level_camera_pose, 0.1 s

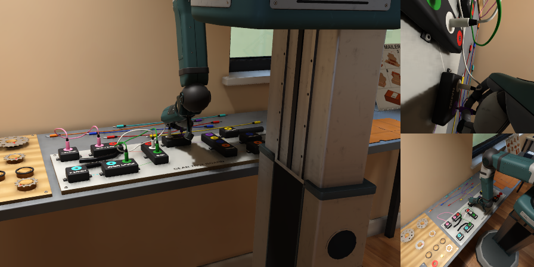R -48 372 1199, 32 66 68, -89 -4 46, 0, tips 17 37 106, 19 56 108, 6 45 64. Base. Camera 426, 1 31 95, 100 -2 0
R488593550532566568411496546000t500500500i500500500m500500500 B500500500

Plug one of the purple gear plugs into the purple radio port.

R488593550532565569411496545000t502512494i503487491m500500501
